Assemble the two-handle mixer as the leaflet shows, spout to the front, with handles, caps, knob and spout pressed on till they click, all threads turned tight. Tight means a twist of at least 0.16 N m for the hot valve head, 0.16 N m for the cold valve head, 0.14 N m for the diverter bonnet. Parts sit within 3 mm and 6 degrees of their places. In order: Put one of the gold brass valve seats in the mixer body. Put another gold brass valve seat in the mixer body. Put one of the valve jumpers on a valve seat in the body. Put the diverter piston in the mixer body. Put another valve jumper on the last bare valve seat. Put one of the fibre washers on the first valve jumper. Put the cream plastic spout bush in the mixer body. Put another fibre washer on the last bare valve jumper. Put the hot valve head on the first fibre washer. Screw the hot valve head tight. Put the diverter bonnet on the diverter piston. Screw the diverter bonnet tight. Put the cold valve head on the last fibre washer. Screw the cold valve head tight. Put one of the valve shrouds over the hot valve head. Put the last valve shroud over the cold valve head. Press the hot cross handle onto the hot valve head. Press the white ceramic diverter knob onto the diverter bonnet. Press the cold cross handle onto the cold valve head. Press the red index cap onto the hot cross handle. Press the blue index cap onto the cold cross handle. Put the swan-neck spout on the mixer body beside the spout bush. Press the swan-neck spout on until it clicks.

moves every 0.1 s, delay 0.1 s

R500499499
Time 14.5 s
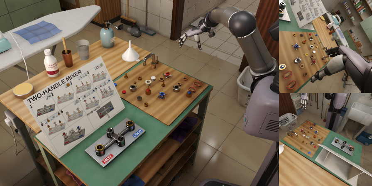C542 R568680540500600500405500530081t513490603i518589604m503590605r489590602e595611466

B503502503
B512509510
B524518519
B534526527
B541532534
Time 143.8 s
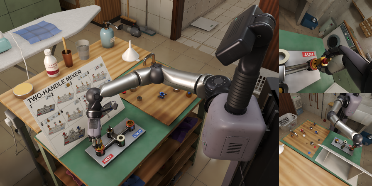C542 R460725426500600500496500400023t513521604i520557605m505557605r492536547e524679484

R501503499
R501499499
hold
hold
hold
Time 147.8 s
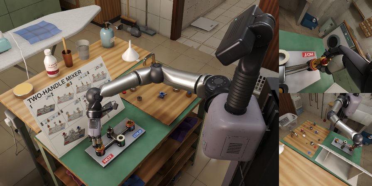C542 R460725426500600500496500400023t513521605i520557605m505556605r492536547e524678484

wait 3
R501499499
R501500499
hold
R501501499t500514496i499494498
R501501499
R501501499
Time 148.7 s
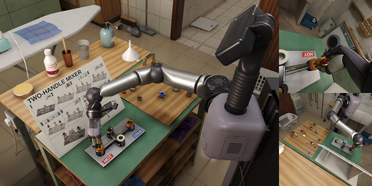C542 R460725426500600500496500400023t513521605i520557605m505556605r492536547e524678484

R501501498
R501502498
R501503499
R501499499
hold
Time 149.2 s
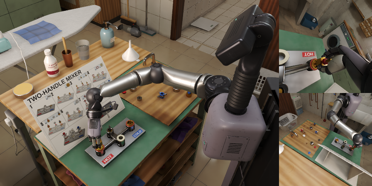C542 R460726426499600500496500400023t512521604i519557605m505556605r492536547e524679484

hold
hold
hold
hold
R500501498
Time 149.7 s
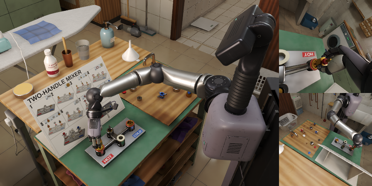C542 R460725426500600500496500400023t512521604i519557605m505556605r492536547e524678484

R500502498
R501502498
R502502498
hold
R503501499
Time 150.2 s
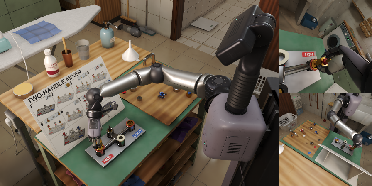C542 R460726426499600500496500400023t512521604i519557605m505556605r492536547e524678484

R502501500
R501501501
hold
R499502501
R499502500501500499500
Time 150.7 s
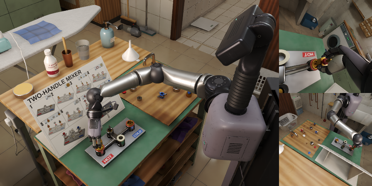C542 R460726426499600500496500400023t512521604i519557605m505556605r492536547e524678484

R499501499
R499501498
R500501497500500500500
R501501497
R503501497
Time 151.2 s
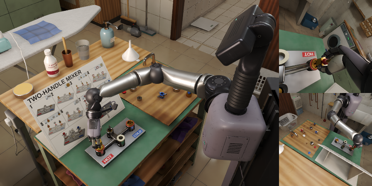C542 R460726426500600500496500400023t512521604i519557605m505556605r492536547e523678483

R503501499
R503501500
R503501501
R502502502
R500502501
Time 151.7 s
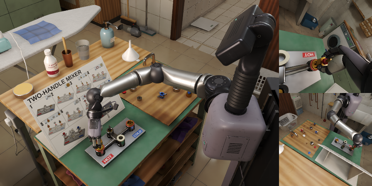C542 R461726426500600500496500400023t512521604i519557605m505556605r492536547e524678484

R499502499
hold
hold
Rt503514496
hold
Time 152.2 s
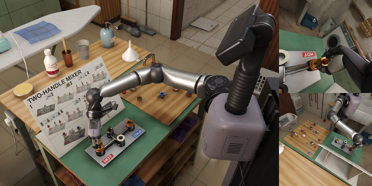C542 R460726426500600500496500400023t512521604i519557605m505556605r492536547e524678484

hold
R501498499
R501496499
R501495499
Rt500514497
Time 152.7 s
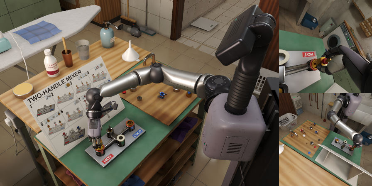C542 R460725426500600500496500400023t514521604i519557605m505556605r492536547e524678484

hold
R501498499
hold
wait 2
R502499500
R502500500
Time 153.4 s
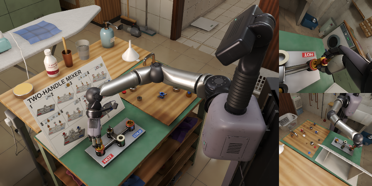C542 R460725426500600500496500400023t513521604i519557605m505556605r492536547e524678484

hold
R502501499
R502501499
R501502499
hold
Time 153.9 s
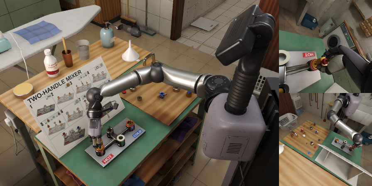C542 R461725426500600500496500400023t513521604i519557605m505556605r492536547e524678484

R501501499
R501501499
R501502499
R501504499
R501505499
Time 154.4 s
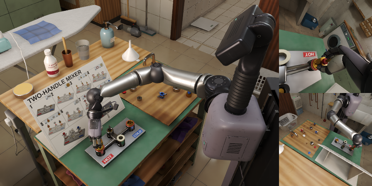C542 R461726427500600500496500400023t513521604i519557605m505556605r492536547e524678484

R500506499
R500506499t499514496i500495499
R500505499
R501504499
R501503499
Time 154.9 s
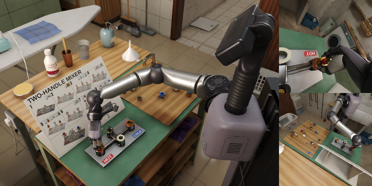C542 R460729427500600500496500400023t512521604i520557605m505556605r492536547e524679484

R501502499
R501502499
hold
hold
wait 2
R501500499500521500500t502518495i499492498m500490496e509499513
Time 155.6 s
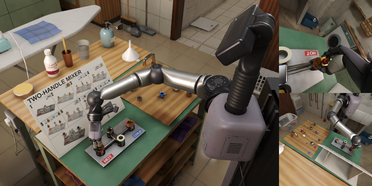C542 R460730427500600500496500400023t512521604i520557605m505557605r492536547e524680484

R500500500500542500500t502519495m500489496
R501500500500555500500e520489527
R501500500500559501500i499492498
R501500500499558501500e513487516
R501500500499558501500e508495509
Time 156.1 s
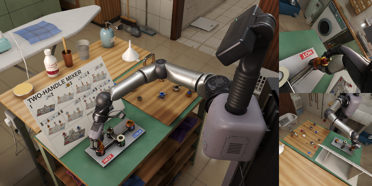C542 R460730427501600502449502414023t512522604i520557605m506557605r492536547e529677491

R501500500498559501500
R501500500499563501500
R501500500499566502500e487506485
R501500500500569502500
R501500500500570502500
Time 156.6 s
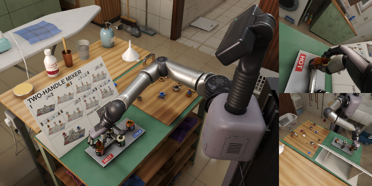C542 R460730427502600500402502478023t512522604i520557605m506558605r492536547e529675491

R501500500501571502500t503518494e472508459
R501500500501571501500
R502500500501570501500e472499449
R502500500501570500500e474486447
R502500500502570500500e477475445
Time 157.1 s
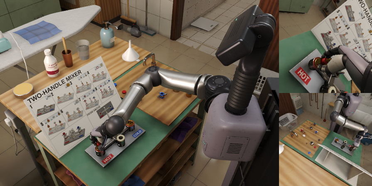C542 R460730427501600499419501559023t513522604i520557605m506557605r492536547e519678476

R502500500502570500500e480471443
R502500500502570500500
R502500500502571500500
R503500500501571500500
R503500499501564500500t501513497i499495499m499493498e496494452
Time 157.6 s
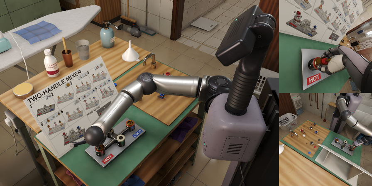C542 R460730427500600499510501599023t513521604i520557605m506556605r492536547e511670455

R502499499t500503500i500499500m500499500
Rt499500500i500502500m500502500
R501499499500506501500t500499500i500503500m500503500
R500499499500493501500t500498500i500504500m500504500
R500499499500471501500t500496500i500506500m500506500r500500501
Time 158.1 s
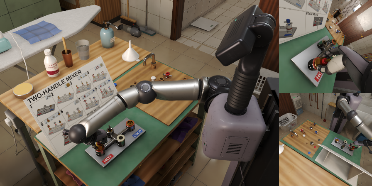C542 R461730427500600500560500580027t513518605i520558605m506558605r492536547e510669443

R500499500500449500500t499496500r500499504e505449508
R501499500500434500500
R502499502501428499500m500502500r500499505e511444521
R503499503501426499500r500499505
R502499501500425499500e515466539
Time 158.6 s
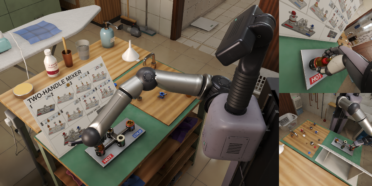C542 R460730426499600500501500600037t513515605i520564605m506564605r492535551e512654447

R503499499500424499500
R503499497500424499500r500500501e519479547
R503499497500423500500r500500501
R503500497500423500500
R503500498500423500500e522498548
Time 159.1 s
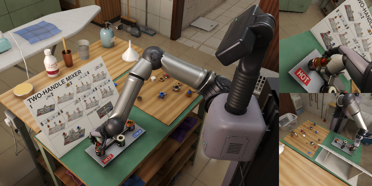C542 R460730427500600500420500560037t513514605i520564605m506564605r492534555e519642464

R503500498500428500500
R502499499499442500500
R500498499499457501500
R499498499499468501500e503493498
R498497498499473501500
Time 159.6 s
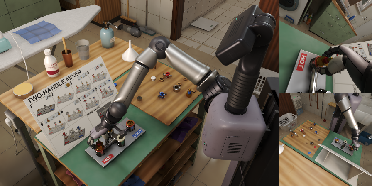C542 R461731427502600501406502465037t513514605i520564605m506564605r492534556e525640475

R498498499499474501500
R499499499500473501500
R500499500500467501500
R501499500500461501500
R501499501500456500500
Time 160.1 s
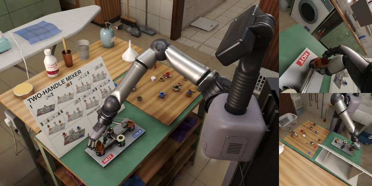C542 R461731426501600501423501436037t513514605i520564605m506564605r492534556e526648483

R501499501499447500500
R501499500499437500500t500503500i500498500m500498500
R501499499498429500500t500505500i500490500m500490500
R502498498498426500500t500505500
R502498497497442500500t500505500i500496500m500495500
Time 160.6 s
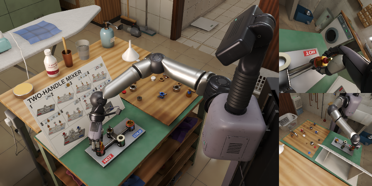C542 R460731427501600502480503402035t513515605i520563605m506563605r492534556e522667483

R503498498498464500500t500505500i500502500m500501500
Rt500502499i500498499m500498499
Rt500509498i499494499m500494498r500500499
Rt501515496i499490498m499489496r500500497
Rt502520495i499490498m499488496
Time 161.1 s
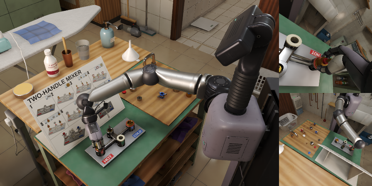C542 R460731427500600500540500408025t513519604i520556605m505558606r492534555e516671472

Rt502520494i499492498
Rt502520494i499491498r500500498
Rr500500498
Rr500500498
hold
Ri498491497r500500498
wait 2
Rr500501498e496476490
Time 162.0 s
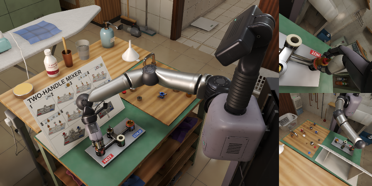C542 R461731426500600500540500408023t512520604i520555605m504556605r492534550e516671471

Re493452474
Re493451470
Re495463472
Ri500494498m501492497r500501499e497475476
Re497481476
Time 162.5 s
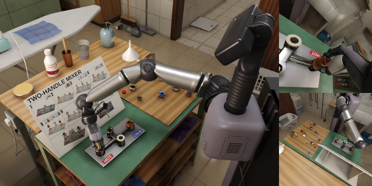C542 R461731426501600500541500409023t512518604i519553605m504554605r492535548e514659464

Re498484476
R501498500501507500500e500482480
R501499500501528500500
R501499500500550500500e515460509
R501499500500566501500
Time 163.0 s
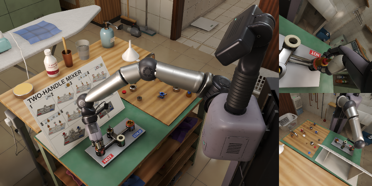C542 R461731426500600500537500407023t512519604i520554605m505555605r492536547e514651457

R501498500500574500500
R501498500500577500500
R501499501500578499500
R502499501500578499500t504521494i498492498
R502499501501577499500e509483495
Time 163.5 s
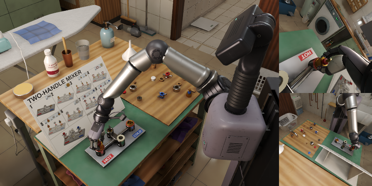C542 R460731426500600499451499413023t511519604i520554605m506555605r492536547e522635462

R502499500501577500500
R503499500501577499500
R503499500501577500500t504520495i499493498
R503499500501577500500
R503499500501577500500t505519495m499492497
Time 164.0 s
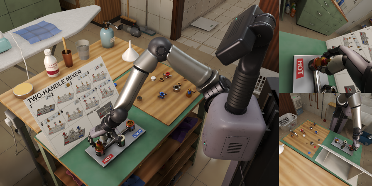C542 R460731427500600499400501510023t512519604i520554605m506555605r492536547e523631456

R503499499501577500500t504518495i499494498
R503499499501577500500m500493497
R503499498500577500500t503517496
R502499498500577500500t504519495i498493498
R502499498500577499500
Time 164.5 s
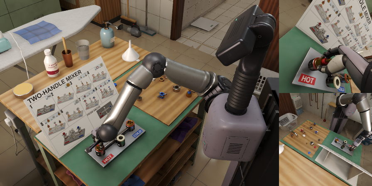C542 R460731427499600500458500591023t512519604i520554605m505555605r492536547e517639441

R502499498500577499500t504520495m500491497
R502499498500570499500t503513497i499495498m500494498
R502499498500547500500t501503500i500498500m500498500
R501499499500524500500t500498500i500501500m500501500
R501499499500507500500t500497500i500502500m500502500
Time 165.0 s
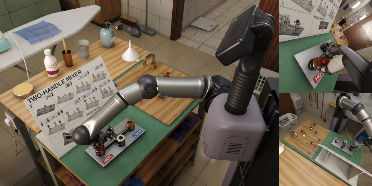C542 R461731427500600500550500586024t512520605i520555605m505556606r492536547e511657435

R501499499500493500500t500496500i500503500m500503500
R501499499500471500500t500495500i500506500m500506500r500500501
R500499499500449500500t500497500i500507500m500506500r500499504
R501499500500434500500m500504499r500498505
R501498500500427500500r500498506
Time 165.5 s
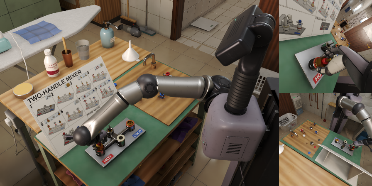C542 R460731427500600500534500594035t512514605i520561605m506562606r492536548e512654436

R502498499500425500500r500499505e517453521
R502498498500424500500
R503499498500424500500t501501500r500500502
R503500498500424499500
R503500497500424499500
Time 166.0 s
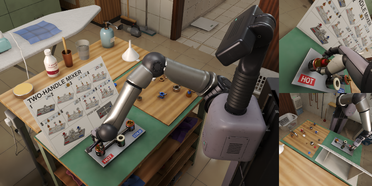C542 R460731427499600500447500585038t512514605i520564605m506564605r492534555e518636444

R503500497500423499500
R504500498500423500500
R503500499500423500500
R503500499500424500500
R502499500500424500500
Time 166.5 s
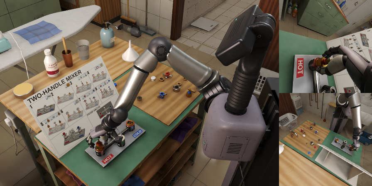C542 R460731426500600500400500496037t513515605i520564605m506564605r492534555e523631459

R501499500500424500500
R502499501500424500500e484524496
R502500502500424499500
R502500502500424499500i500494500m500495500
R502500501500424499500t500502500i500499500m500499500
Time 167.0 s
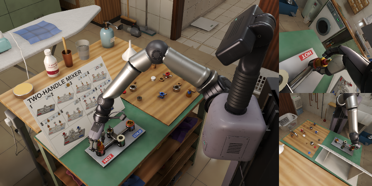C542 R460731426499600500453500412037t513515605i520564605m506564605r492534555e520637460

R503500501500431499500t500508499i500497500m500497500r500500499
R503499501500452499500t500505500i500495500m500496500r500500501
Rt499500500i500495500
Rt499498500i500495500m500495500r500500501
Rt500503500i500499500m500499500
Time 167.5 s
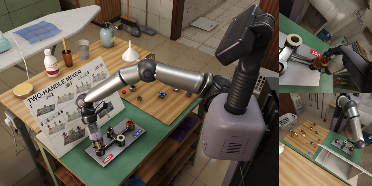C542 R460731427500600500542500409028t513518605i520558605m505559605r492534556e513653454

Rt500510498i500497499m500497499r500500498
Rt501511498
Ri499497499m500496498r500500497
Rt501510498i499496499m500495498
R501499499501506500500t501513497i499494499m500494498r500500498
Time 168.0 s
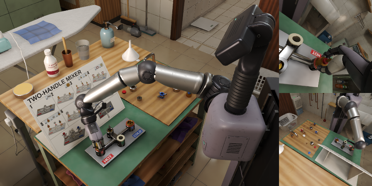C542 R460731427500600500544500410025t513520604i520556605m505558605r492534553e512654454

R501499499501527500500t501515496i499493498m500493497r500500498
R501499499500549500500t502516496r500500498e515463518
R501499499500566501500t502512497i499495498m500495498r500500498
R501499499500573500500t502513497r500500498
R501499499500576500500t502515496i499494498m499494498r500500498
